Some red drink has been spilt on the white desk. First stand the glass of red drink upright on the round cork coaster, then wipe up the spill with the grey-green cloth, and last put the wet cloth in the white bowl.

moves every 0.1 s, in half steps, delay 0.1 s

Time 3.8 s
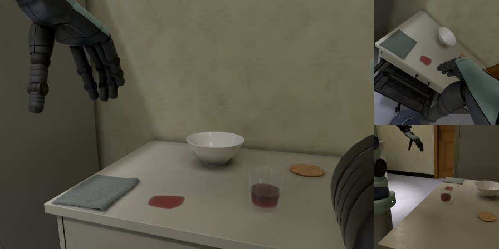C513 R463517351500600500531500595096t515488623i521606624m504606625r487607622l472604602e545438299

hold
R511502507
R526506519
R555514540
R581520559
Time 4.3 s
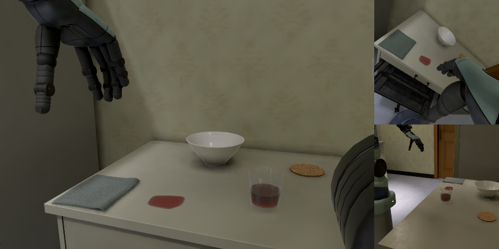C513 R466518353500600500531500595096t515488623i521606624m504606625r487607622l472604602e548438298

R605524575
R618528585
R627530592
R632532594
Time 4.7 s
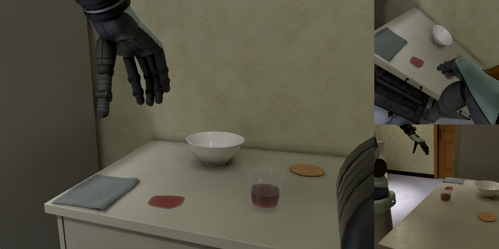C513 R484522366500600500531500595096t515488623i521606624m504606625r487607622l472604602e556438294

R634532593
R634530593
R634530593
R634530593e495500494
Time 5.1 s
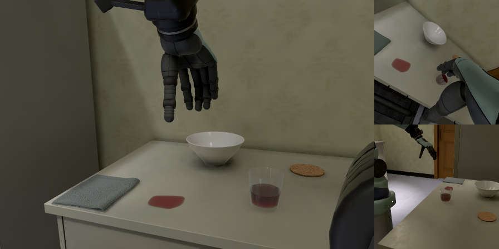C513 R505527382500600499531501595096t515488623i521606624m504606625r487607622l472604602e559439290

R634532595e483498506
R634534595
R632542594
R627552592
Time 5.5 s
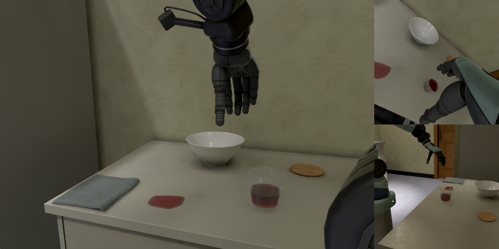C513 R523532395500600499531501595096t515488623i521606624m504606625r487607622l472604602e557439290

R614568584
R597582569
R570584550
R544576529
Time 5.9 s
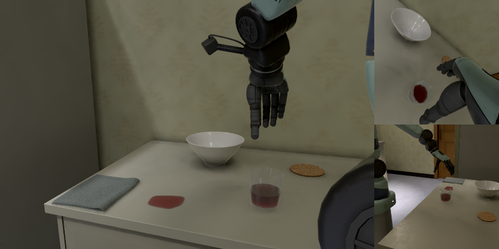C513 R542544409500600499531501595096t515488623i521606624m504606625r487607622l472604602e541438304

R522554516
hold
hold
hold
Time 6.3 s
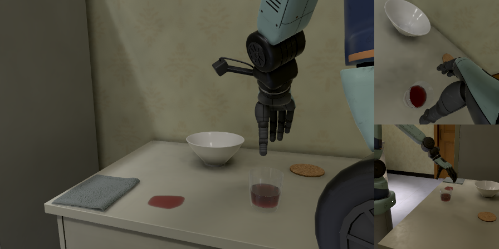C513 R545551411500600500531500595096t515488623i521606624m504606625r487607622l472604602e537439310

hold
R500504500
R500520500
R498540500
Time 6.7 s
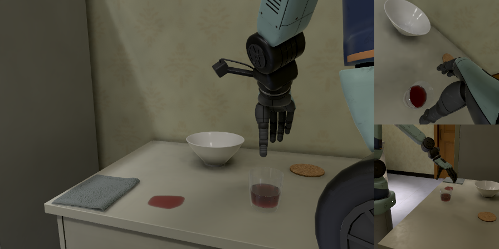C513 R545552411500600500531500595096t515488623i521606624m504606625r487607622l472604602e536439310

R498560500
R498572500
R500578500
R500578500
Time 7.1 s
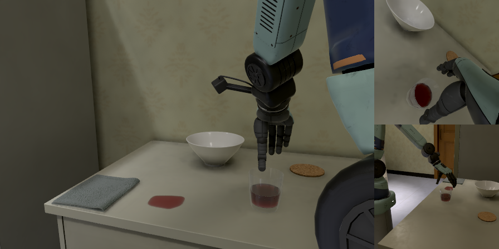C513 R545562411500600500531500595096t515488623i521606624m504606625r487607622l472604602e529441319

R500572500
R500560500
R500540500
hold
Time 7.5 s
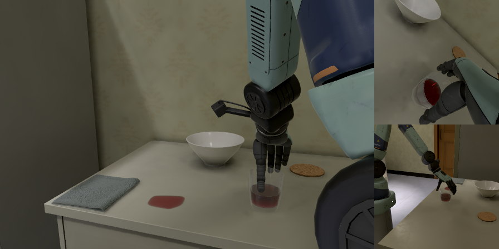C513 R545573411500600500531500595096t515488623i521606624m504606625r487607622l472604602e522446328

hold
hold
hold
Rt500505501i500495501m500494500r500494500l500496502
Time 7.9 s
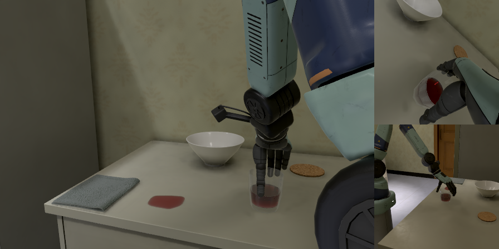C513 R545574411500600500532500595096t515488623i521606624m504606625r487607622l472604602e521446329

Rt500512501i500488501m500488500r500488500l500491505
Ri500486501m500488500r500488500l500492504
Rt500513500i500488500m500488500r500488500l501494503
Rt500512500i500489500m500488500r500488500l501492503
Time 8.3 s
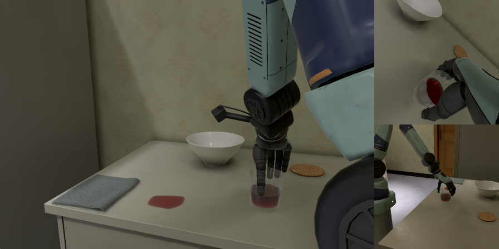C513 R545574411500600500531500595076t515501624i521591626m504593625r488593622l472596607e521446329

Rt500512500i500490500m500488500r500488500l500492502
Rt500503500i500501500m500501500r500496500l500494502
Rt500511500i500498500m500501499
Rt501519499i500494500m500499499r500502500
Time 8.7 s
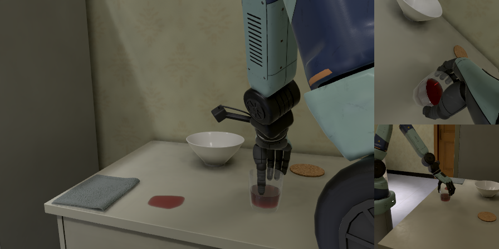C513 R545574411500600500531500595069t515505624i521588626m504590625r488584622l472588609e521446329

Rt501521499i499490500m500495500
R500498500t501521499i499487500m500491500r500498500l500498500
R500482502i499486500r500496500l500497500
R500464502t500520498
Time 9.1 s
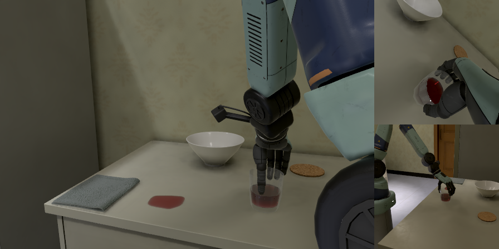C513 R545573411500600500532500595066t516507625i521588626m504590625r487585622l472586610e522446328

R505444509
R512436517
R526440533
R542454552
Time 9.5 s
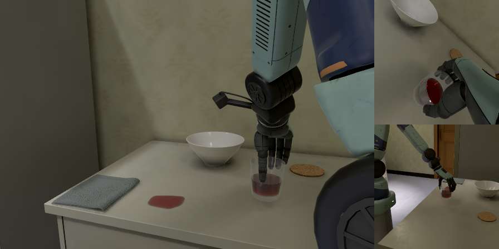C513 R546564413500600500531500595066t515507624i521588626m504589626r487584622l472585610e529442323

R561472572
R573486588
R582494599
R586496605
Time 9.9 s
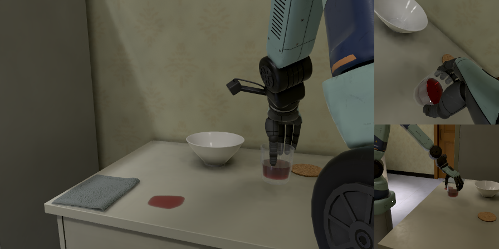C513 R555561424500600500531500595066t515507624i521588626m504589626r487584622l472585610e536443328

R589496607
R589496609
R589498609
R589498609
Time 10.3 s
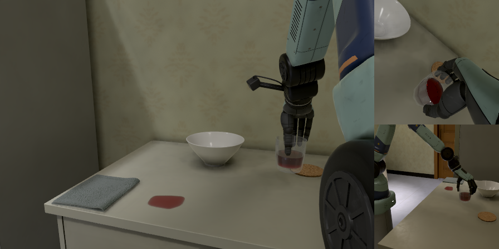C513 R570561444500600499531501595066t515507624i521587626m504589626r487584622l472585610e550449344

R589498607
R586500603
R577508590
R563518575t499522498i500488499m501493499r501497500
